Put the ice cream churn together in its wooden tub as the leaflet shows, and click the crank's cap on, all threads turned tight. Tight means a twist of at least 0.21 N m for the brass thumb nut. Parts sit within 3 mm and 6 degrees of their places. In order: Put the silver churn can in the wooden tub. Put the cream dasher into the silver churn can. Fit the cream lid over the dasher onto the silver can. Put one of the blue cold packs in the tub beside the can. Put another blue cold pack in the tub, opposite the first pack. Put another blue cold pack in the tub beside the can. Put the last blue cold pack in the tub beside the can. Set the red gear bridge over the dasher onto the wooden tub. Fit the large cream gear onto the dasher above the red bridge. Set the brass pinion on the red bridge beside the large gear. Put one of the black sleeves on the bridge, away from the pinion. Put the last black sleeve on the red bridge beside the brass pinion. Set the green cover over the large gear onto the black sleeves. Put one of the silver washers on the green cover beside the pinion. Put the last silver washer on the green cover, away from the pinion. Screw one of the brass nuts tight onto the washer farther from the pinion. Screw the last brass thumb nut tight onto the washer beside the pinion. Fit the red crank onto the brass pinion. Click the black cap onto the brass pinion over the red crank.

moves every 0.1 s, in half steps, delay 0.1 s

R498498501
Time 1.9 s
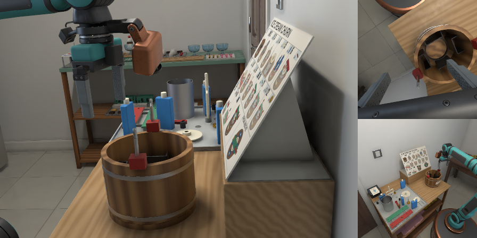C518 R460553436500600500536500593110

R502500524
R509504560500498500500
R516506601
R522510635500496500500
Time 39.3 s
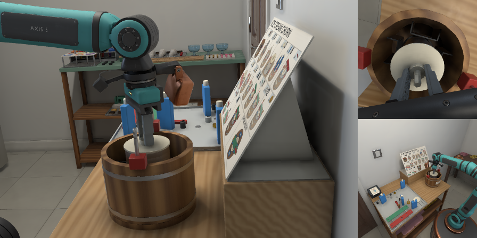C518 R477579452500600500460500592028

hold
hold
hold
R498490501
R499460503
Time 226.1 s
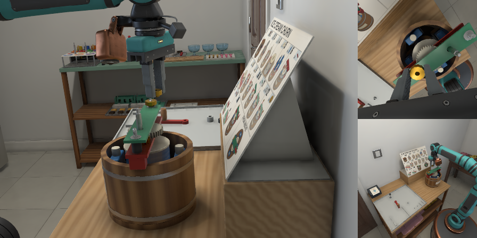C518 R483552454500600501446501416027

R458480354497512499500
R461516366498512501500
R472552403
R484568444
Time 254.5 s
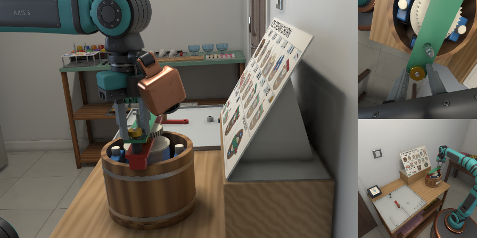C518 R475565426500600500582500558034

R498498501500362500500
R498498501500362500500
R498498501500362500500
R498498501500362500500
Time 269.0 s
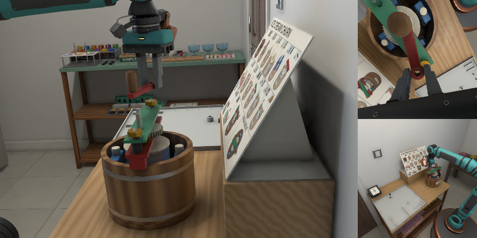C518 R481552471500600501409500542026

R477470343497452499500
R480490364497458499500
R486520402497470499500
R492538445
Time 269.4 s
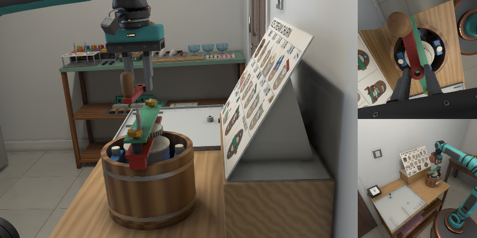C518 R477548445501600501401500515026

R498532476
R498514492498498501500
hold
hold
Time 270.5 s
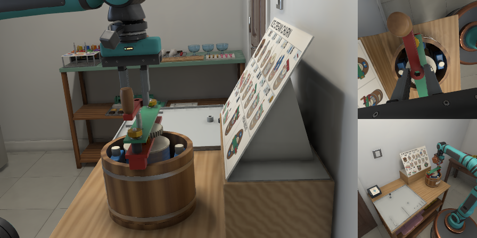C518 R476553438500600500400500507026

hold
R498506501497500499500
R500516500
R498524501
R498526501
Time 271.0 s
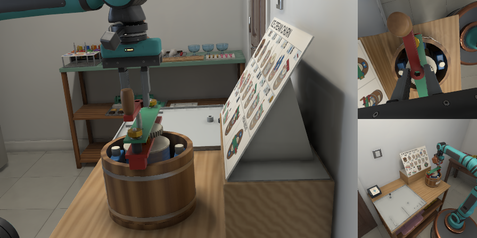C518 R476554438500600500400500507026

R498526501
R498526501
hold
R497510499
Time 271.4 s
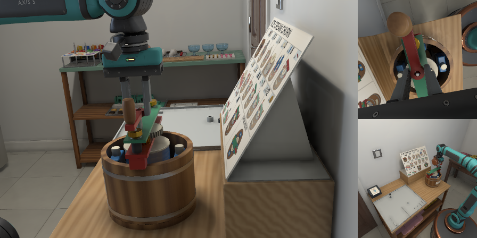C518 R476559438500600499400500507026

hold
hold
R497502499500500500514
hold
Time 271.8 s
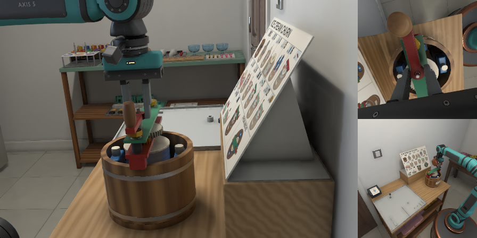C518 R476560438500600499400500507026

R498500501
R498496501
R498490501
R499462503
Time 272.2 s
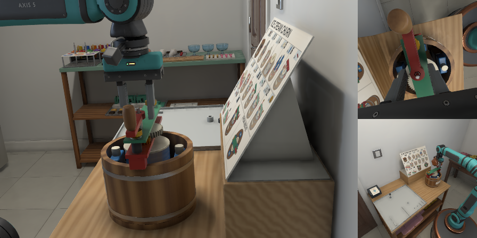C518 R476560438500600500400500507040

R501432511499496498500
R513418543499488498500
R525428580500476500500
R540468615500466500500
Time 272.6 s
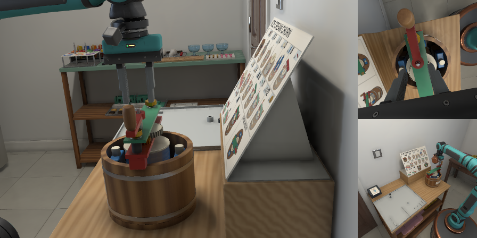C518 R477550441501600499400501504040

R546508633500462500500
R550538640500460500500
R549548642500458500500
R549550642503458501500
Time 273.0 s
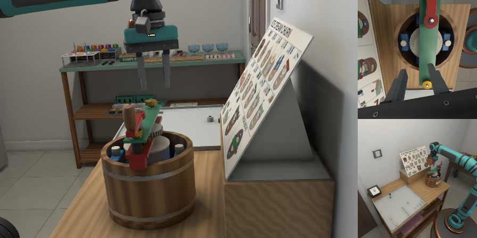C518 R485551463501600499402500482040

R548550641502458499500
R548550641503458501500
R548550641502458499500
R548552641502458499500
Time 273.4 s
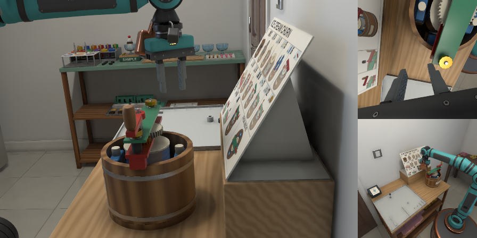C518 R494559486500600499409500459040

R548552641502458499500
R548552641502458499500
R548550641503458501500
R548552641503458501500
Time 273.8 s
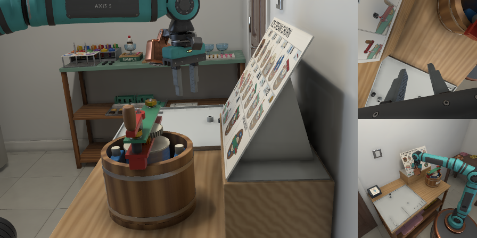C518 R503568509501600499421500439040

R548550641503458501500
R548550641502458499500
R548550641502458499500
R548550641502458499500
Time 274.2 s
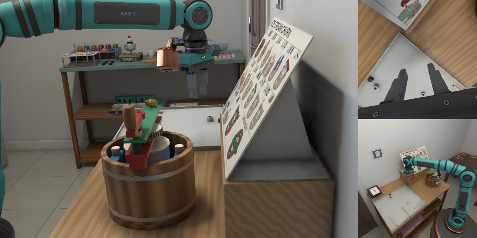C518 R511576533500600500438500422040

R547550639500460500500
R547550639500460500500
R547548639502458499500
R549548638502458499500
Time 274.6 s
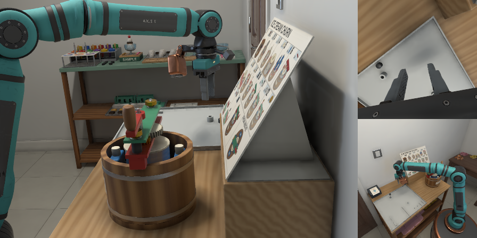C518 R520585556500600499458499409040

R548550636502458499500
R546560633500462500500
R541570621500464500500
R530578589502474499500
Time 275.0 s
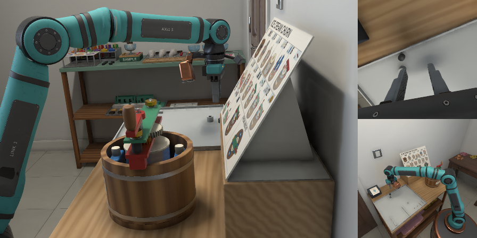C518 R528595579500600499481499402040

R516578553502484499500
R506554522
hold
R498506501
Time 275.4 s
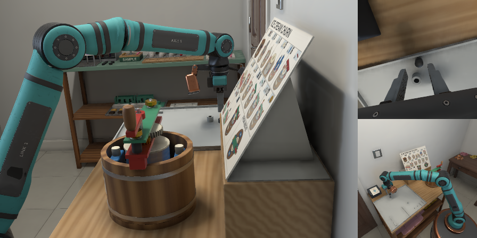C518 R532607588500600500490500400040

hold
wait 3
R498496497
hold
hold
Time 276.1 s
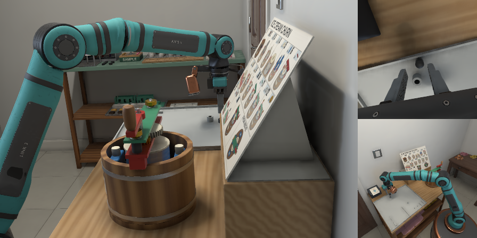C518 R532607588500600500490500400040

hold
hold
R495516496500498500494
R493534492
R495546491
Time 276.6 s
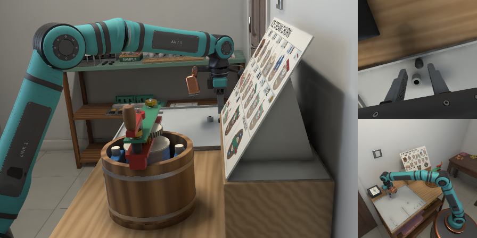C518 R532608588500600500490500400040

R497542495
R496532498
R497522499
hold
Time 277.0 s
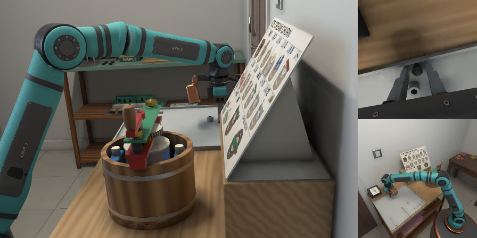C518 R531616587500600500491500400034

hold
hold
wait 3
R497498499500500500466
hold
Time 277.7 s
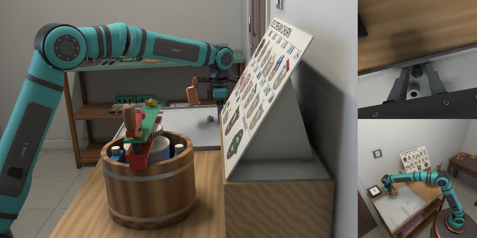C518 R531617587500600500491500400034

hold
hold
R498478497
R496442493
R489400476500502500500
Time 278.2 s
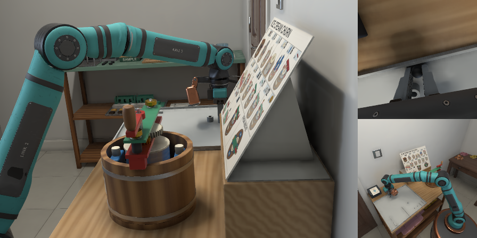C518 R531617587500600500491500400019

R479374452500504500500
R469374421500508500500
R460392389500512500500
R453416368500514500500
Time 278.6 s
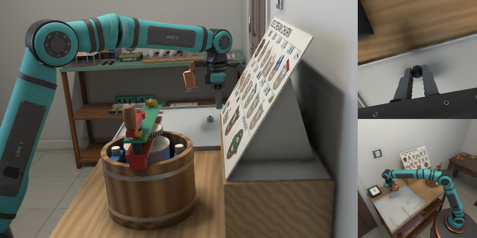C518 R529599581500600500489500401019

R447434355500514500500
R444442350500514500500
R444446350500516500500
R443448348500516500500
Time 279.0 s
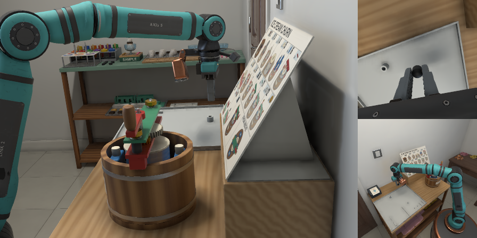C518 R521587558500600501481501402019

R444450350498516501500
R443450348498516501500
R444450350497516499500
R443448348497516499500
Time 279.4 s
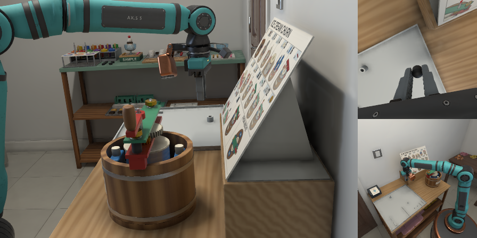C518 R511579534500600501472501404019

R443448348497516499500
R443448348498516501500
R443450348500516500500
R445450347500514500500
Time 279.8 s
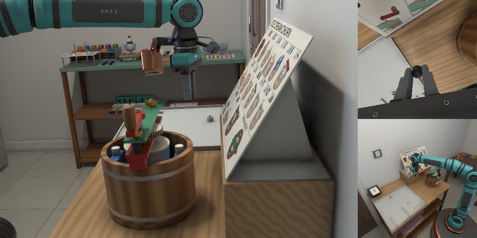C518 R502571509500600501464501407019

R445450347498514501500
R445448347498514501500
R446448349498516501500
R443448348497516499500
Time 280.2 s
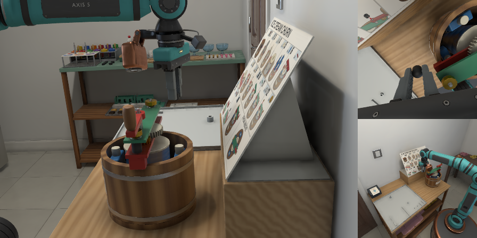C518 R493563484500600501456501410019

R445448347497516499500
R445450347497516499500
R446450349498516501500
R452464366498514501500
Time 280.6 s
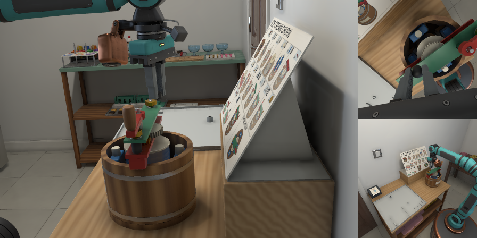C518 R483555459501600501448501414019

R461488396498510501500
R476506433498508501500
R487510466
hold
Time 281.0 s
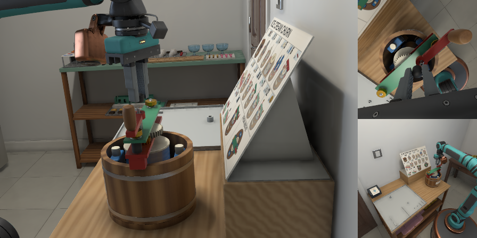C518 R476551440500600501443501418019

hold
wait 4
R499498503
hold
hold
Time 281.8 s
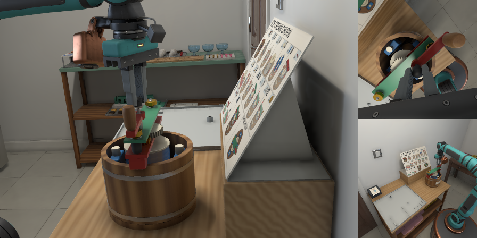C518 R476552438500600501442500419019

hold
R498504501499498498500
R498510501
R498514501
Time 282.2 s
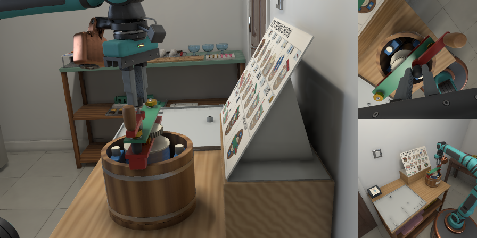C518 R476553438500600500442500418019

R498514501
hold
hold
hold
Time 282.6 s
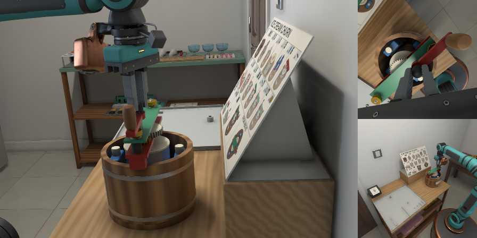C518 R476555438501600500442500418019

hold
R498504501
R498512501
R498516501
R498518501
R498524501498500501500
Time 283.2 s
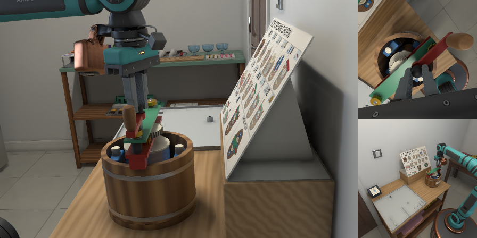C518 R476556438501600500442500418019

R500530500
hold
hold
R498516501
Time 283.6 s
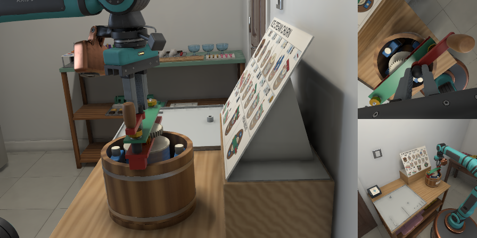C518 R476556438501600499442500418020

R498506501
R498498501
R498494501
R498492501
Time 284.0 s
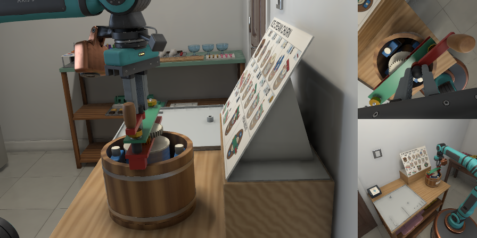C518 R476556438500600499442500418019

hold
hold
hold
hold
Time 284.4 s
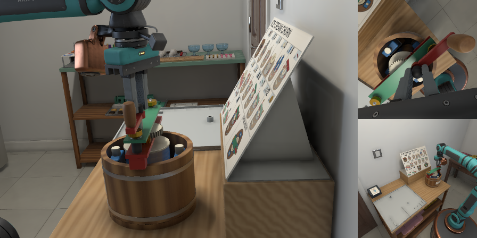C518 R476556438500600499442499418019

hold
R498498501500500500515
R498500501
hold
R497496499
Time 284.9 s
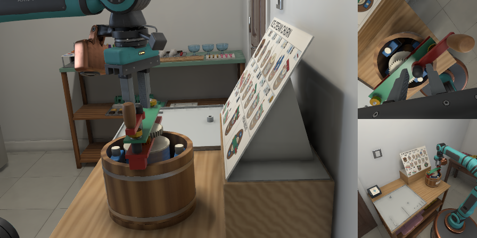C518 R476556438500600499442499418034

R497470499
R492440502
R474408508
R451392514
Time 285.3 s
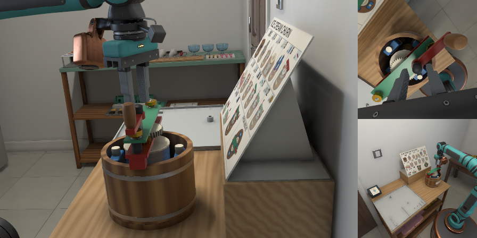C518 R476551438500600499442499418034

R430388519
R421396522500502500500
R429414520500508500500
R443434517500514500500
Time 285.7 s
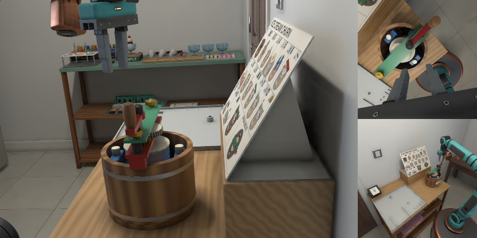C518 R465533442500600499442500419034

R465460511
R482480505
hold
hold
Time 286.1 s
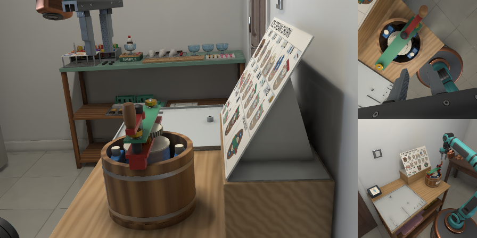C518 R459526443500600499437500422034

hold
hold
hold
hold
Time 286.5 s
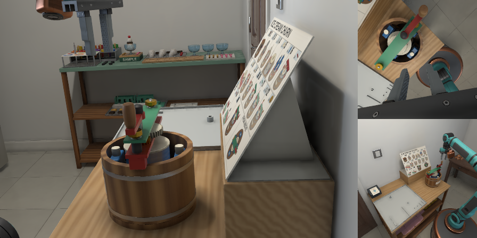C518 R459526443500600499437499422034

hold
hold
hold
hold
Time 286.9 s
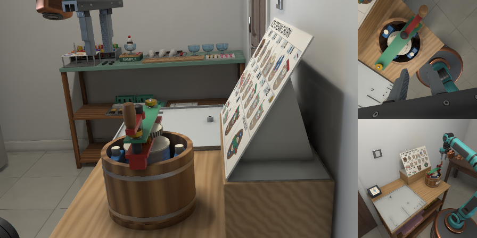C518 R459526443500600499437499422034

done
